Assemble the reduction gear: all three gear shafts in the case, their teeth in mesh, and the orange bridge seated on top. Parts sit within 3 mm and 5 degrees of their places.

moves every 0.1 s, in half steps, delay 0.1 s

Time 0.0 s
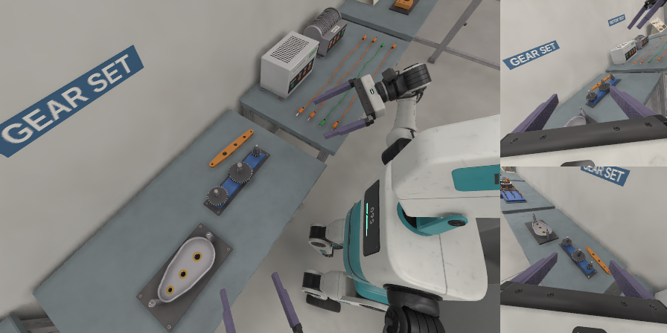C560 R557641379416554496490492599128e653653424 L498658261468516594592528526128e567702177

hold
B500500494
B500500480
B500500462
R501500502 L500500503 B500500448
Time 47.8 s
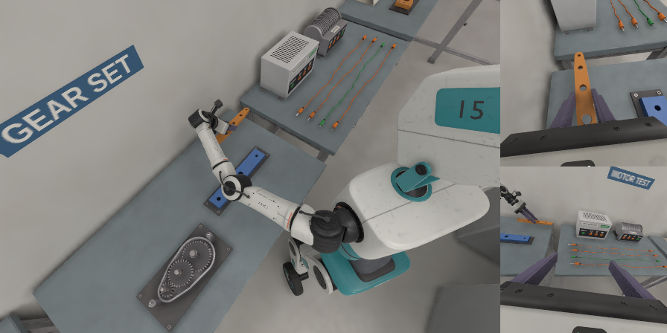C560 R647641402447554566574492566128e740653351 L478712433536577553582500443039e488676332

L486420444502472499500
L481444438500462497500
L475464433500450497500
L473482422500444497500
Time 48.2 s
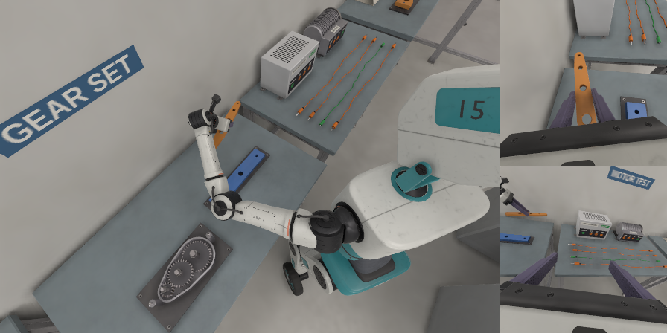C560 R647641402447554566574492566128e740653350 L474696422521576561594501466039e480676316

L472490410500442500500
L471496400500442500500
L470498396500442497500
L472498394500442497500
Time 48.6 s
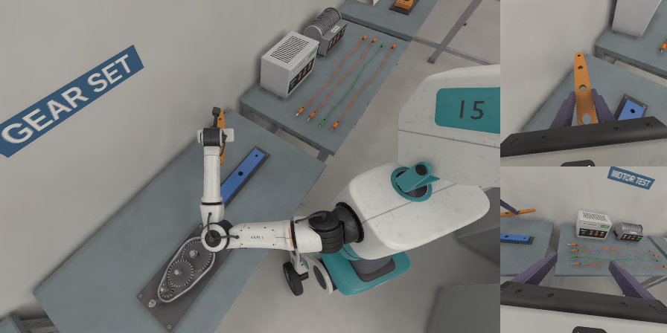C560 R647641402447554566574492566128e740653351 L467693400489576564599501516039e475669284

L472498394499442498500
L471498393499442498500
L471500390499442498500
L470500389499440498500
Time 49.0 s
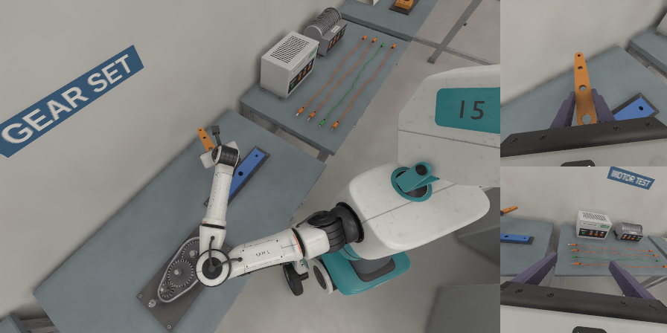C560 R647641402447554566574492566128e740653351 L461693379466576556585500552039e477654268

L470498389499440498500
L471498387500440500500
L473498386500440500500
L473498386500440500500
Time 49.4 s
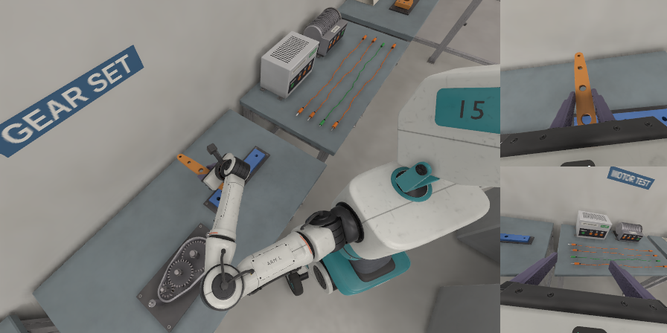C560 R647641402447554566574492566128e740653351 L454694352443576532549500587039e486634255

L474498385499440498500
L477498385499440498500
L477498385500440500500
L477498385498440501500
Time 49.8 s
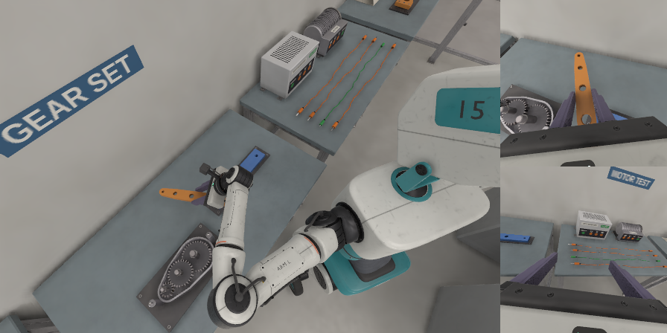C560 R647641402447554566574492566128e740653351 L449694327436576505507499600039e492627250

L480498385498440501500
L483500386500440500500
L483498386500440500500
L486498386497440500500
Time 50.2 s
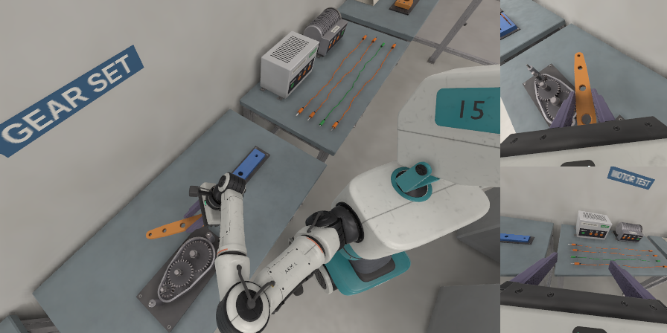C560 R647641402447554566574492566128e740653350 L444694302440577476462499592039e498623246

L488498389497442500500
L488500399498446501500
L491502415498452501500
L496504447498470501500
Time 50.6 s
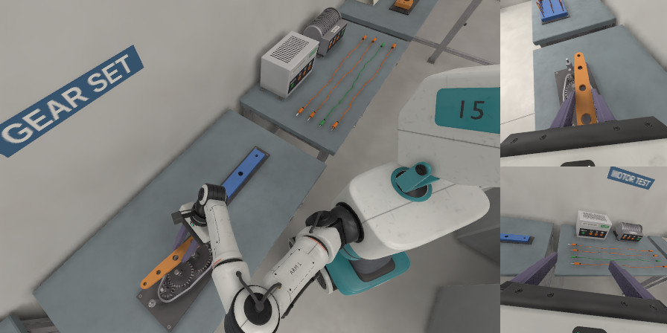C560 R647641402447554566574492566128e740653350 L442694279456576453427500568039e500621245

L499504480
L500502497
L500502500500500500500
hold
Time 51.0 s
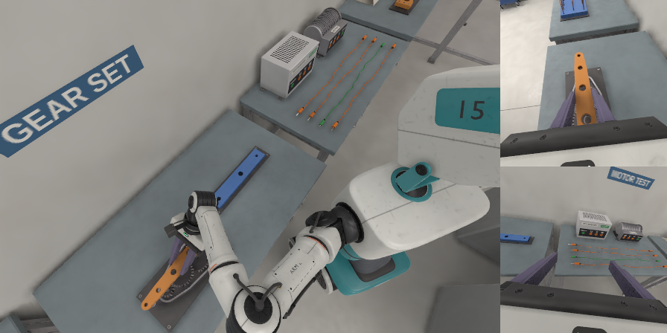C560 R647641402447554566574492566128e740653350 L441695274460576449421500561039e500620245

L500500500
hold
hold
L501502502
L500508503498502501500
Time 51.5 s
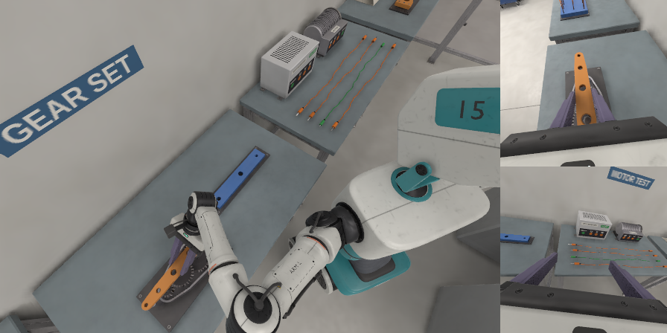C560 R647641402447554566574492566128e740653351 L441696274460576449421500561039e500621245

L500514503
L501516504
L501516502
L500518500
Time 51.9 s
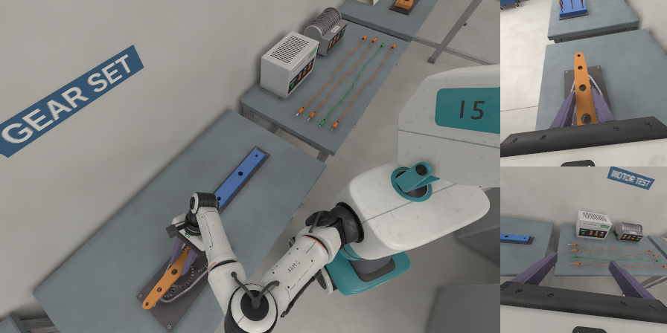C560 R647641402447554566574492566128e740653351 L441699275460576449421500562039e499622246

L500518500
L500516500
L501512502
L501508502
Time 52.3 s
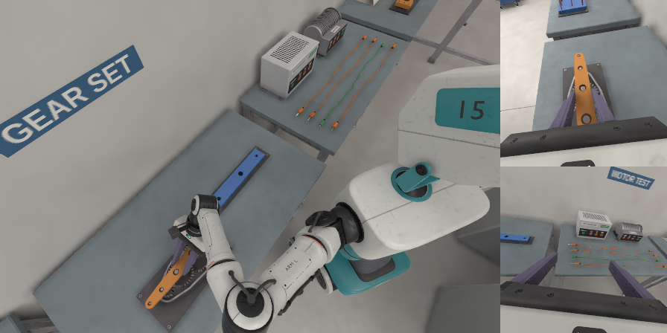C560 R647641402447554566574492566128e740653351 L441703275460576449421500562039e497623247

L500504500
hold
hold
L500504500500500500526
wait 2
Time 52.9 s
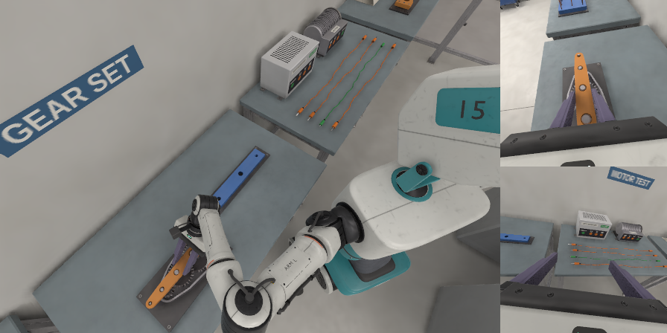C560 R647641402447554566574492566128e740653350 L441704275459575448421500562039e497623247

hold
hold
hold
L503498500
L504482505
